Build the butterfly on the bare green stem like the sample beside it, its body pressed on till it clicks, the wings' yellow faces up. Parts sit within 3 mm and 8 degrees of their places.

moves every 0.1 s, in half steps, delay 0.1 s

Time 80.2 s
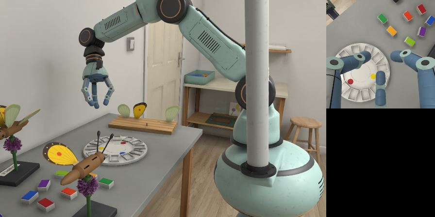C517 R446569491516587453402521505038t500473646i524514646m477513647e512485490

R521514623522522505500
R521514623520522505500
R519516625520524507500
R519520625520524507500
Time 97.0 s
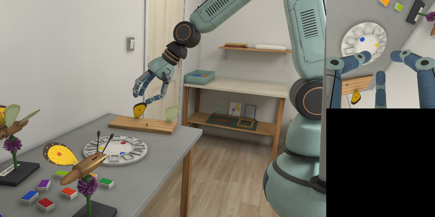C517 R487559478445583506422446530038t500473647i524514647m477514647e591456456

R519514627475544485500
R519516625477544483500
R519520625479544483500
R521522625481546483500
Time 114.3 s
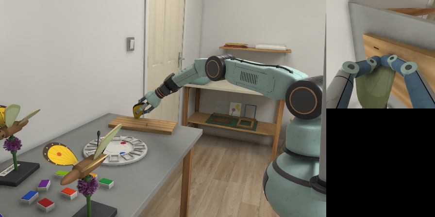C517 R473611599429569514546561435003t500492647i507504648m489506648e562537522

R500476500m513493492
R498460494m513493492
R497448482500498500500
R494444456498494496500
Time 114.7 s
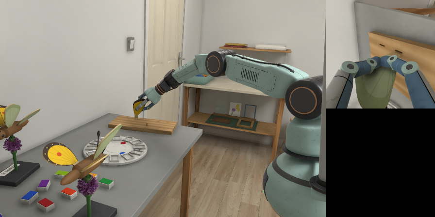C517 R473605599429569514546561436000t500493646i506503646m491506646e562533522

R489444428498490494500
R484446405496486492500
R480450391494480490500
R478454385495476486500
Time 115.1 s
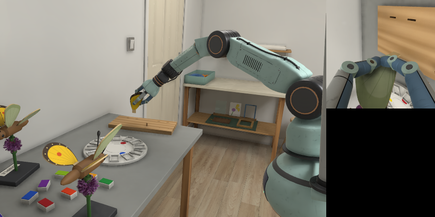C517 R470593582431572508554558439000t500493646i506503646m491506646e561514515

R479458381493472486500
R477460379491470486500
R477462381491470486500
R477464381490470488500
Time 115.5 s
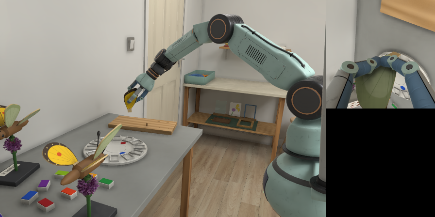C517 R466584555439579491571549449000t500493646i506503646m491506646e558500504

R477466379490470488500
R479468379488470490500
R477470379488470490500
R477472379488470492500
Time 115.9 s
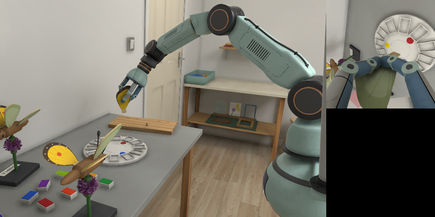C517 R462576528449582473584540463000t500493646i506503646m491506646e556493495

R477472379488470492500
R479474379488470492500
R479474381488472494500
R477474379488472496500
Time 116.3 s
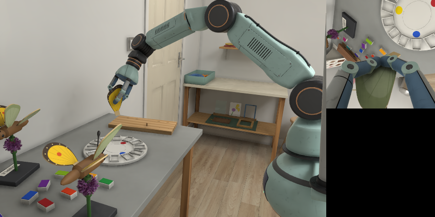C517 R458570501462582457593532480000t500493646i506503646m491506646e552491486

R479476377486472495500
R479480379486472495500
R479480377486472495500
R479482375484470495500
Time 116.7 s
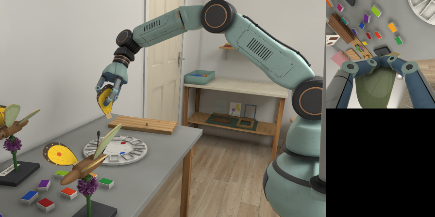C517 R454565474476579443596528497000t500493646i506503646m491506646e547491478

R481482375482470497500
R481484375482472497500
R483486377482474497500
R485490375482474499500
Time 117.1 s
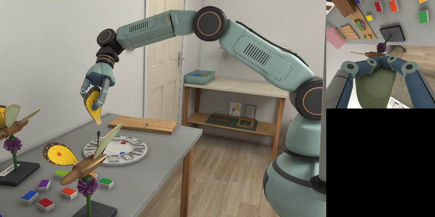C517 R451561450490572432596526513000t500493646i506503646m491506646e539497470

R487494375484476499500
R490500384486482499500
R494506398490488500500
R501514420494492500500
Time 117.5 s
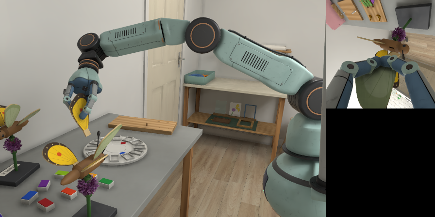C517 R449560420504564423592527527000t500493646i506503646m491506646e532506460

R508522446496496500500
R511524470
R510520490
hold
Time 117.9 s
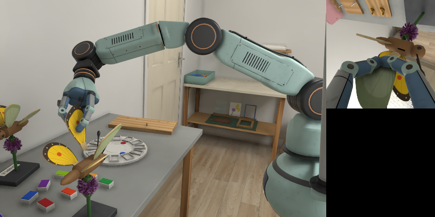C517 R450564410506562422592527529000t500493646i506503646m491506646e531507454

R502504500
hold
hold
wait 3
R498500502
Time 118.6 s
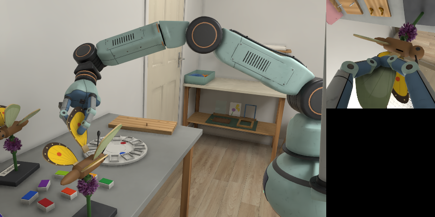C517 R451565410506562422592527529000t500493646i506503646m491506646e531506454

hold
hold
hold
R498502498
R498504496500502500500
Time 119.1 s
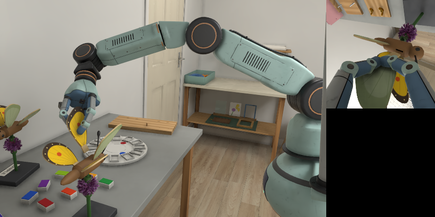C517 R451565410506562422592527529000t500493646i506503646m491506646e531506454

R500506498
R502506498
R504508498
R506512498
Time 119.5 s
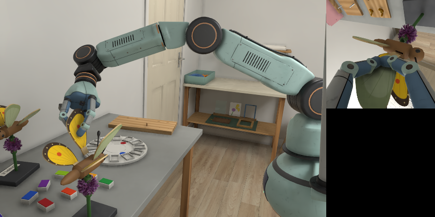C517 R451567409506562422592527528000t500493646i506503646m491506646e531506454

R506512498
R504510498
hold
hold
